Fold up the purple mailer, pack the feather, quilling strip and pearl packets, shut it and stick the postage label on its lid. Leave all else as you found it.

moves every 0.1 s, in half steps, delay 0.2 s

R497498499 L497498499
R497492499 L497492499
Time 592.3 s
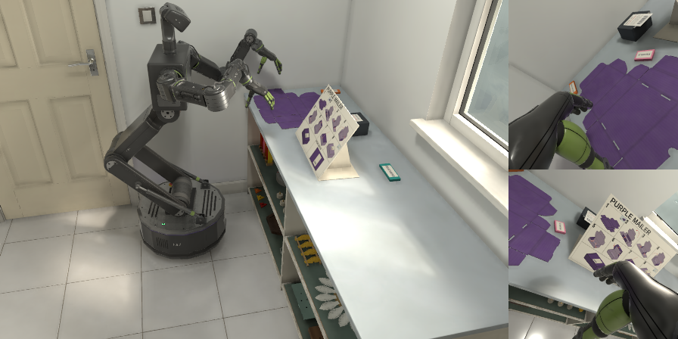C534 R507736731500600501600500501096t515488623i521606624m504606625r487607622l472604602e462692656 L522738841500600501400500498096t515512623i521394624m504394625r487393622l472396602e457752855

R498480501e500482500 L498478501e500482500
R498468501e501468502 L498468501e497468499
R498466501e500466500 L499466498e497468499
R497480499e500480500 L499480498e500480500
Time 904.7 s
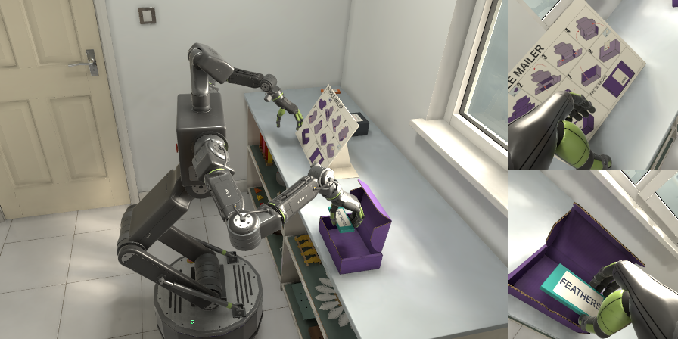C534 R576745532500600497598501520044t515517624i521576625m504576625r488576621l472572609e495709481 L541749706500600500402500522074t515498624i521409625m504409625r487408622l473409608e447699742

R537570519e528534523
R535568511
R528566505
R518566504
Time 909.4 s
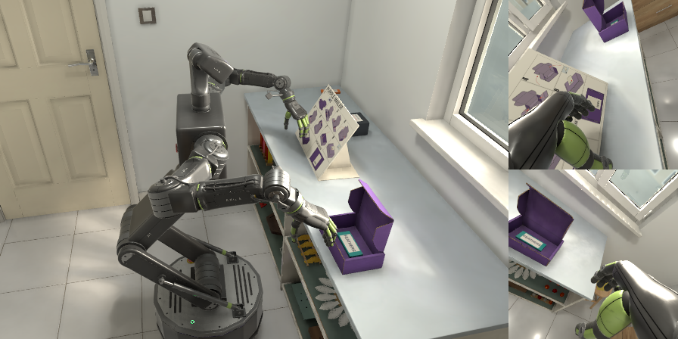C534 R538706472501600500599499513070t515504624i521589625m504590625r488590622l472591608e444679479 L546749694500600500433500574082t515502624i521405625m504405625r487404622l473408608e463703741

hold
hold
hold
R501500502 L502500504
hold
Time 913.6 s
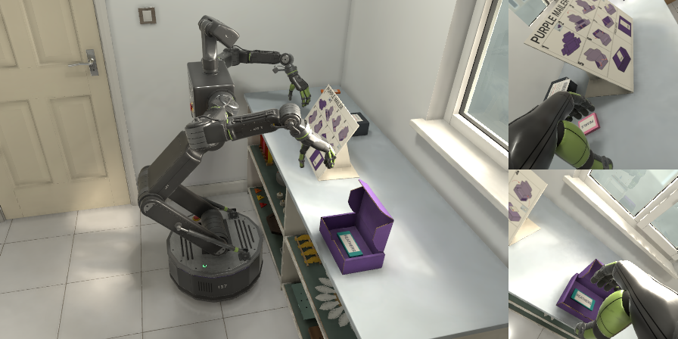C534 R551707565500600500598500522070t515504624i521589625m504590625r488590622l472591609e457679563 L560756784500600501432500573082t515502624i521405625m504405625r487404622l473408608e473710820

L593528491503510496500
L556518495
L518504499501502497500
hold
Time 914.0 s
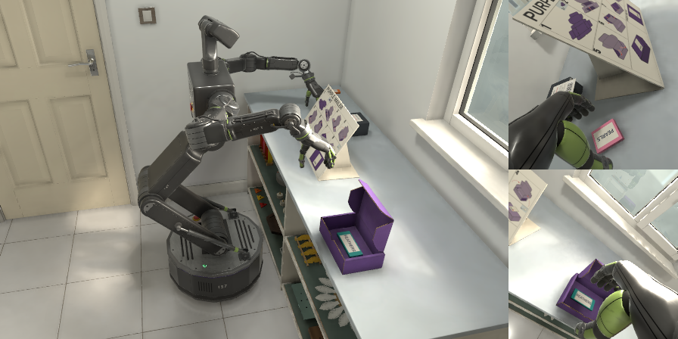C534 R551707565500600500598500522070t515504624i521589625m504590625r488590622l472591609e457679563 L582763781502600502438500579082t515502624i521405625m504405625r487404622l473408608e495714808

hold
hold
hold
L498524501t500497500i499504500m500501500r500502500l499498499
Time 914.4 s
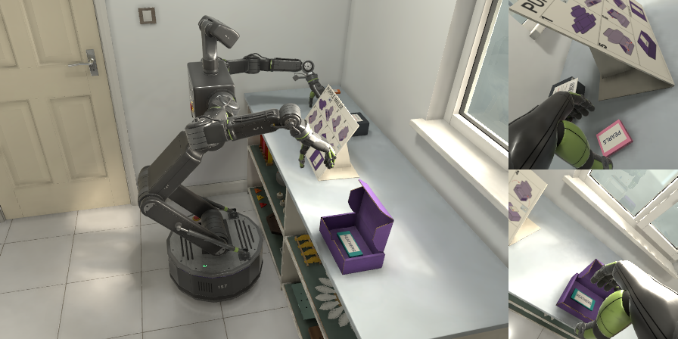C534 R551707565500600500598500522070t515504624i521589625m504590625r488590622l472591609e457679563 L584764781503600502439500579082t515502624i521405625m504405625r487404622l473408608e497714806

L498548501500498500500t500491501i499506501m500503500
L499556503t500497500i500503500m500502500
L499548503t500501500r500503500l499498499
L498540501t500498500i500502500m500501500
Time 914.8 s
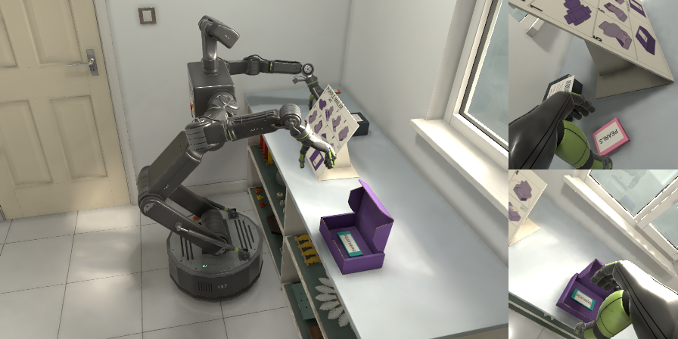C534 R551707564500600500598500522070t515504624i521589625m504590625r488590622l472591609e457679563 L584770781502600502439500579076t515498625i521409625m504407625r487406622l473409608e497717805

L498532501t500498499i500502500m500504500r500504500l499499500
L498526501502498499500t500494500i500505500m500502500l499499500
L498520501t500499500i500501500m500502500
L498512501t500501500i500499500
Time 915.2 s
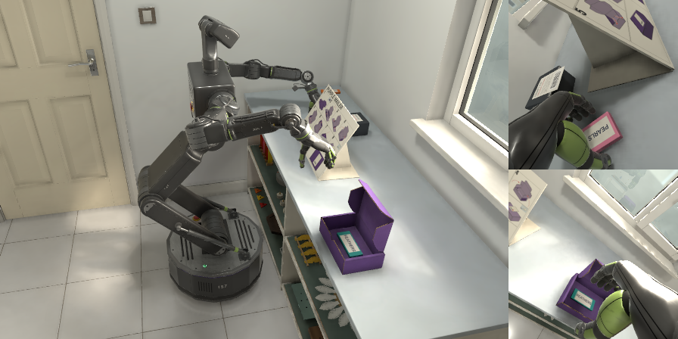C534 R551707564500600500598500522070t515504624i521589625m504590625r488590622l472591609e457679563 L585779781502600502439500579071t515495625i521411625m504409625r487409622l473410609e497722803

hold
Li500497500
hold
Lt500494500i500506500m500506500r500505500l500505501
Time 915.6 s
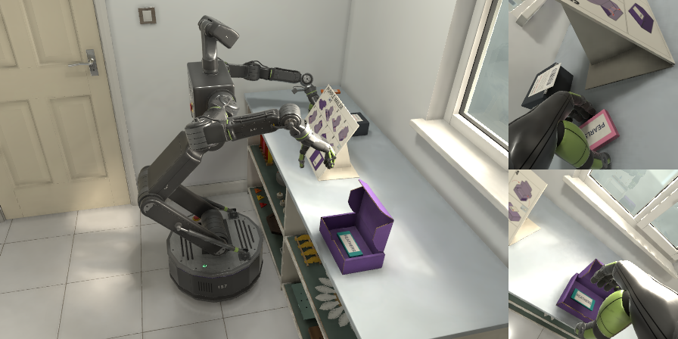C534 R551707564500600500598500522070t515504624i521589625m504590625r488590622l472591609e457679563 L585782781503600502438500578068t515495624i521413625m504411625r487411622l472409609e497723803

Lt500488500i500512500m500512500r500511500l500512500
Lt500488500i500512500m500512500r500511500l500511500
Lt500497500i500502500m500500501r500506500l500504499
Lt501490499i500505500m500501500r500505499l500503500
Lt501483497i500509499m500504499
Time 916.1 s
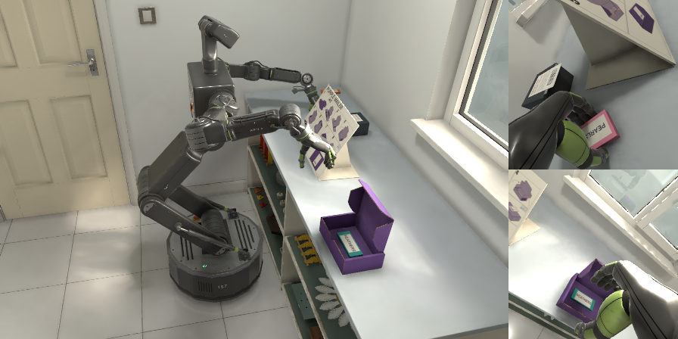C534 R551707564500600500598500522070t515504624i521589625m504590625r488590622l472591609e457679563 L585781781503600502438500578049t515486624i521422625m504422625r487421622l473421609e497723803

Lt501480497i500511499m500506499
Lt501481497i499513498m500506499r501503500l500503500
L496498502i499514498m500507499l500503500
L496474502
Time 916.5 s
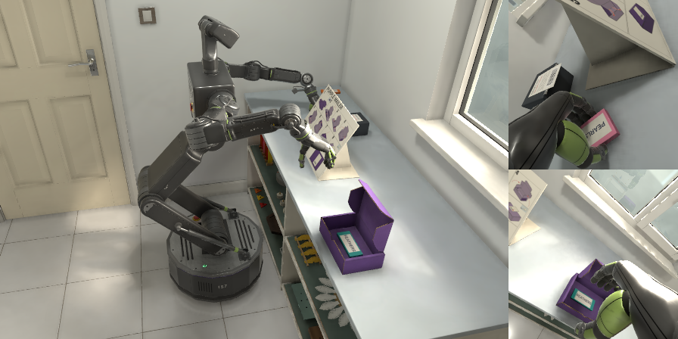C534 R551707564500600500598500522070t515504624i521589625m504590625r488590622l472591609e457679563 L585781781503600502438500578045t516482624i521422625m504422625r487423622l473423609e497723803

L499444503t500481496r500504499
L501420502e497460515
L498416501e499458514
L498446501e498474508
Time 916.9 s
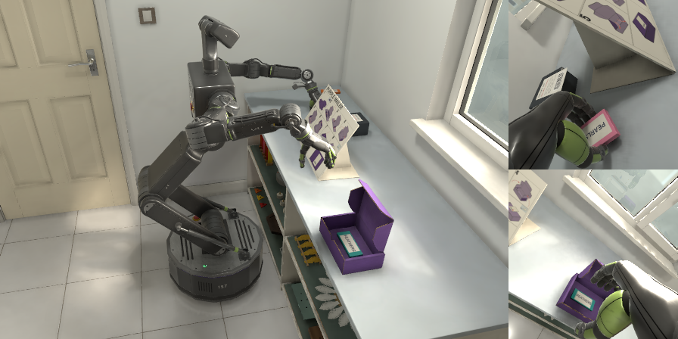C534 R551707565500600500598500522070t515504624i521589625m504590625r488590622l472591609e457679563 L585774781503600503438500578045t516483624i521423625m504423625r487424622l473426609e496720804

L498482501
hold
hold
R492490498 L445490520498494501500
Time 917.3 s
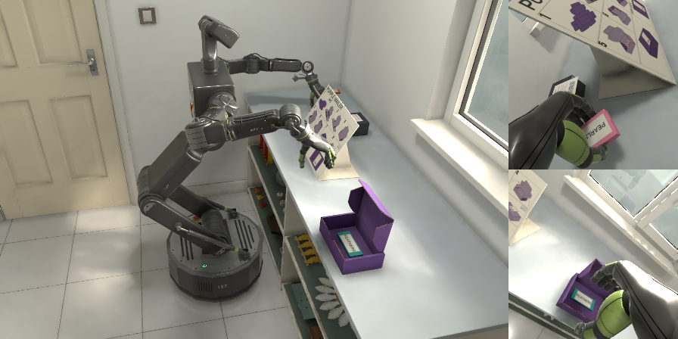C534 R551707564500600500598500522070t515504624i521589625m504590625r488590622l472591609e457679563 L584765781503600503438499578045t516483624i521423625m504423625r487424621l473426609e496715806

R485482492 L390484536498488501500
R478476493 L365482545497484499500
R480478493 L364482543497484499500
R485480490 L369484543498484501500
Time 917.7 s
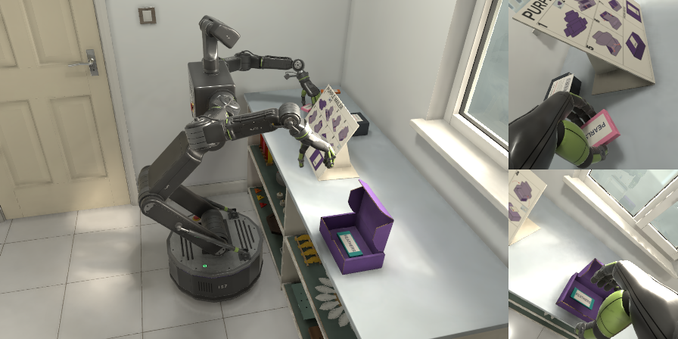C534 R550705563500600500598500522070t515504624i521589625m504590625r488590622l472591609e457679563 L570763786502600503433500574045t516483624i521423625m504423625r487424621l473426609e484714814

R488482491 L371486540499484503500t499481496i500512498m501505499r500502500
R486482491 L372490541499484503500
R486484491 L372494541499484503500
R491488496 L372504541499482503500
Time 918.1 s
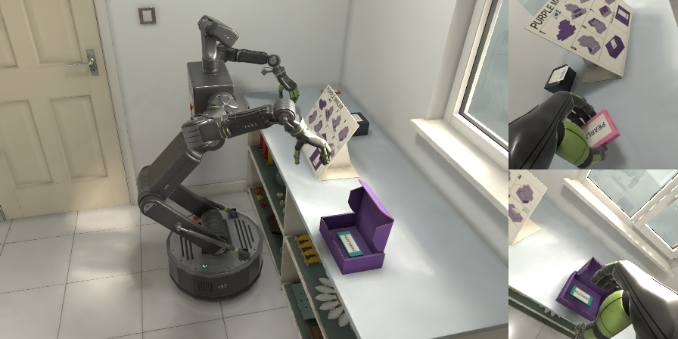C534 R546701561500600500598500522070t515504624i521589625m504590625r488590622l472591609e455679563 L541760795503600502425500566045t515483624i521423625m504423625r487424622l473426609e454707824

L375512542496480502500e378438475
R502500499 L378522543496480502500e387442463
L382530543498478501500
R503500501 L382538543499476503500
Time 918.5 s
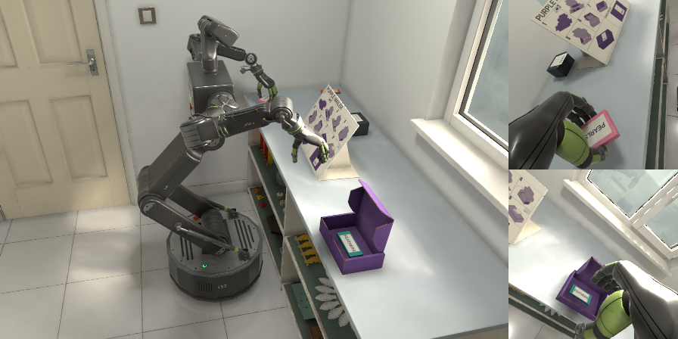C534 R544699560500600500598500522070t515504624i521589625m504590625r488590622l472591609e454678564 L513761804502600501416501554045t515483624i521423625m504423625r487423622l473426609e425693822

L382540543499476503500
L382544543499476503500
L392542540499478503500
L434524524499488503500
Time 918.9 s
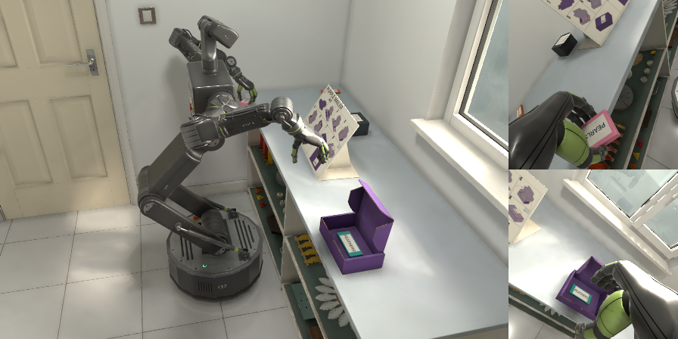C534 R544699560500600500598500522070t515504624i521589625m504590625r488590622l472591609e454678564 L486770813501600501408501538045t515483624i521423625m504423625r487423622l473426609e405683811

L480508509
hold
hold
hold
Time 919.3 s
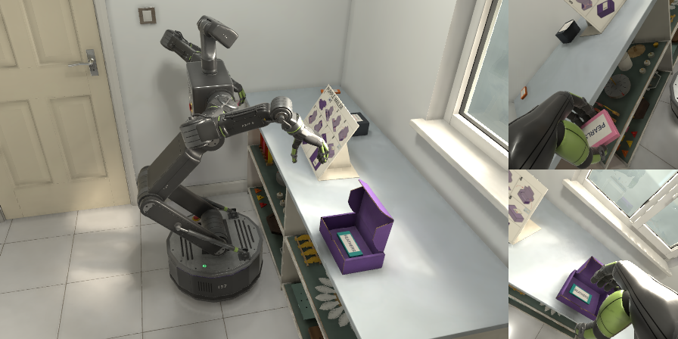C534 R544699560500600500598500522070t515504624i521589625m504590625r488590622l472591609e454678564 L474775818500600500405500531045t515483624i521423625m504423625r487423622l473426609e397683805

L500498500
B500500502
B500500506
B501501513
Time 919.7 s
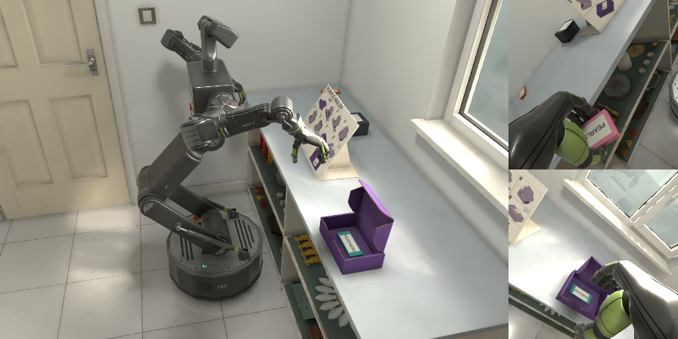C534 R544699560500600500598500522070t515504624i521589625m504590625r488590622l472591609e454678564 L474775818500600500405500531045t515483624i521423625m504423625r487423622l473426609e397683805

B501501520
B502501527
B502501533
B502502540
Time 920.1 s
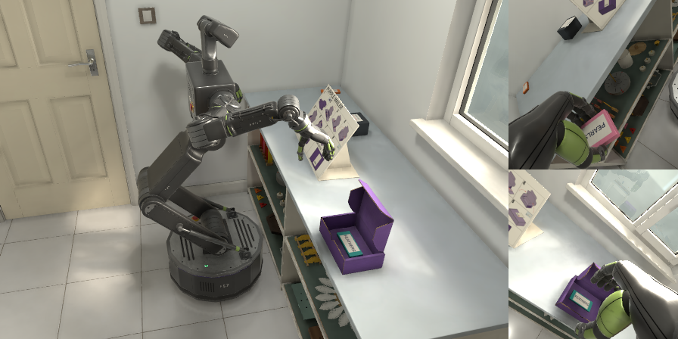C534 R551699565500600500596500526070t515504624i521589625m504590625r488590622l472591609e459678564 L469775819500600500403499526045t515483624i521423625m504423625r487423622l473426609e393683803

L503498501499498498500 B503502546
B503502552
L501500502500500500500 B503502557
B504503562
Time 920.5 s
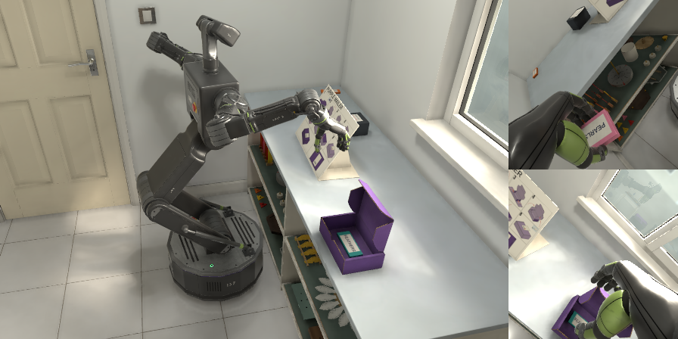C534 R567699580500600500592500539070t515504624i521589625m504590625r488590622l472591609e475678567 L453774821500600500401500513045t515483624i521423625m504423625r487423622l473426609e380683796

B504503566
B504503570
B504503573
Lt501480496i500511498m500505499 B504504576
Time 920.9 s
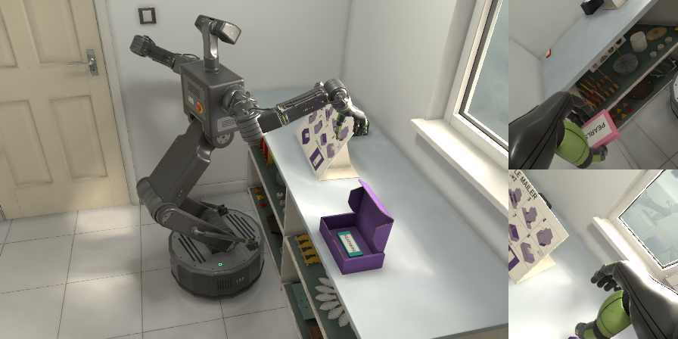C534 R587699607500600500583500556070t515504624i521589625m504590625r488590622l472591609e499678576 L428774821500600500400500493045t515483624i521423625m504423625r487423622l473426609e363683783

B504504579
B505504581
B505503582
B505503583
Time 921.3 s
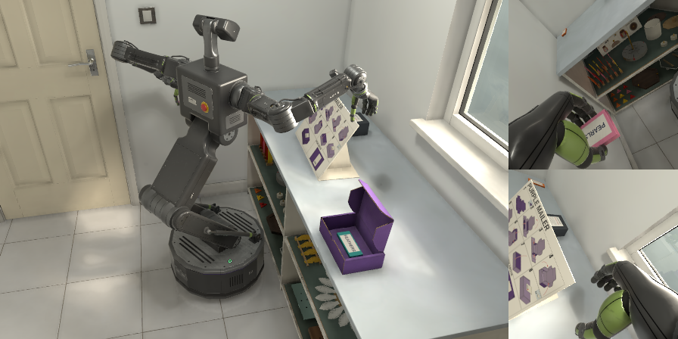C534 R604699644500600500567500574070t515504624i521589625m504590625r488590622l472591609e525678592 L399774814500600500405500470045t515483624i521423625m504423625r487423622l473426609e345683762

B505504584
B504504583
B504504581
B505504579
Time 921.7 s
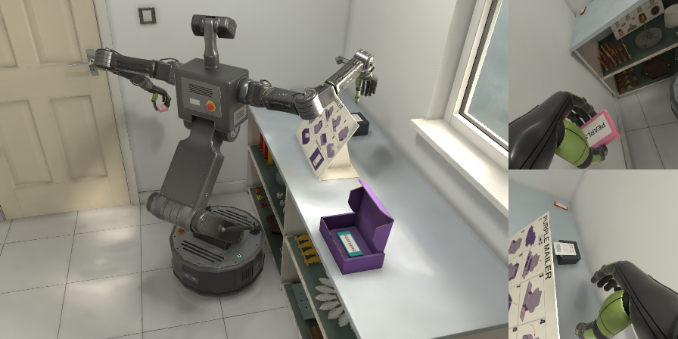C534 R613699687500600500546500589070t515504624i521589625m504590625r488590622l472591609e550678617 L371774800500600500415500447045t515483624i521423625m504423625r487423622l473426609e332683735

B505503577
B504503575
B504503572
B504503568
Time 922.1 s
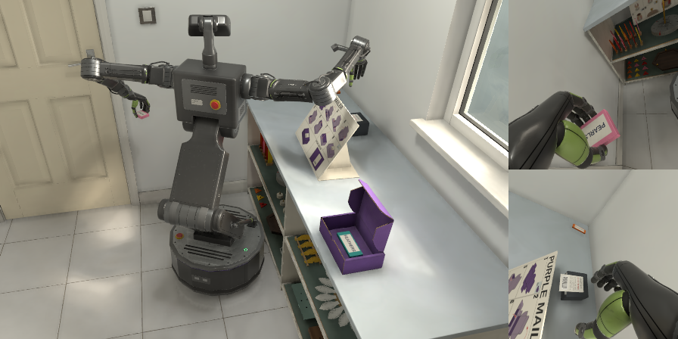C534 R610699728500600500524500597070t515504624i521589625m504590625r488590622l472591609e566678645 L348775779500600500431500428045t515483624i521423625m504423625r487423622l473426609e326683707

B503503563
B503503558
B503502553
B503502548
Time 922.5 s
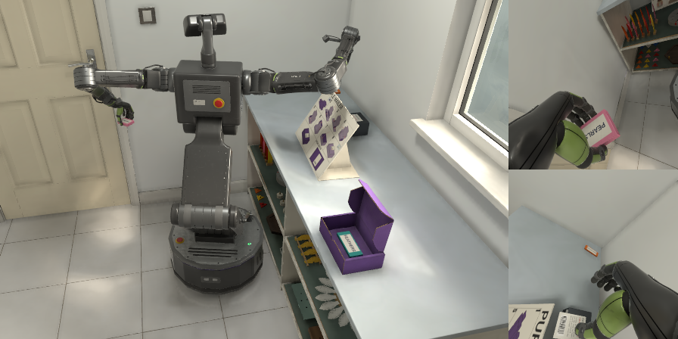C534 R600699762500600500503500600070t515504624i521589625m504590625r488590622l472591609e574678672 L333774758500600500447500415045t515483624i521423625m504423625r487423622l473426609e326683682

B503502542
B502501536
B501501530
B501501523
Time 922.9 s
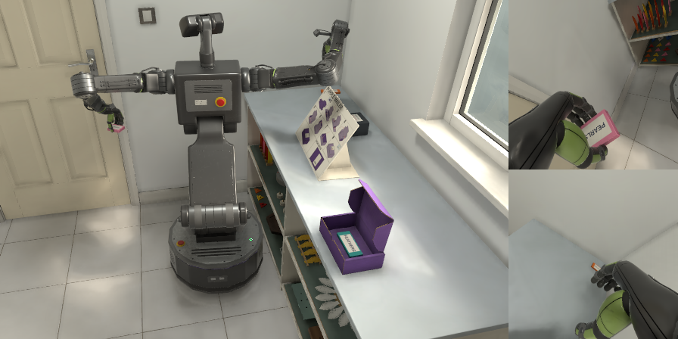C534 R589699784500600500489500599070t515504624i521589625m504590625r488590622l472591609e576678693 L326774743500600500459500409045t515483624i521423625m504423625r487423622l473426609e330683665

B501501516
B501500509
B502500503
B509500500
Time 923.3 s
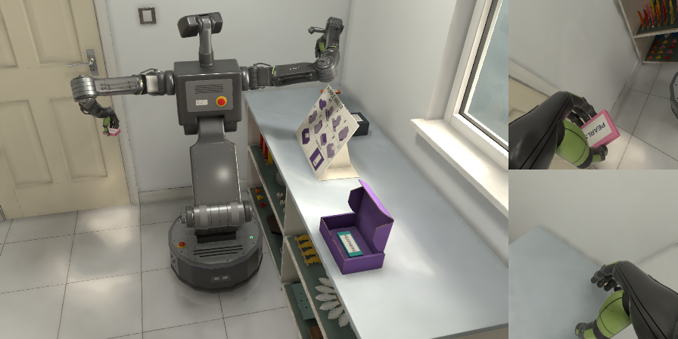C534 R584699793500600500483500599070t515504624i521589625m504590625r488590622l472591609e576678702 L323774735500600500465500406045t515483624i521423625m504423625r487423622l473426609e333683657

B521501499
B533501499
R495502516498500501500 B543501500
R497500511 B552500501
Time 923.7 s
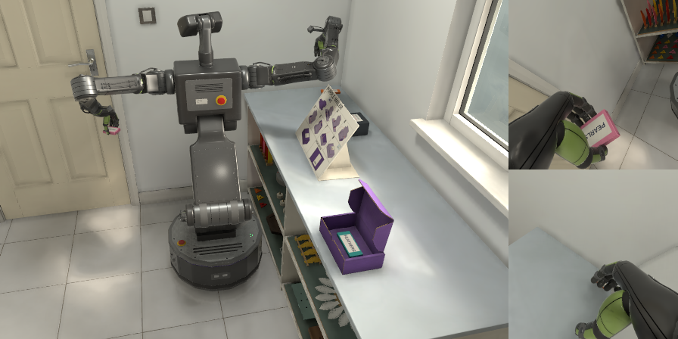C534 R583699798500600501483499599070t515504624i521589625m504590625r488590622l472591609e575678708 L322774740500600501466501406045t515483624i521423625m504423625r487423622l473426609e332683661

B559501500
B562501500
B563501500
B561501501
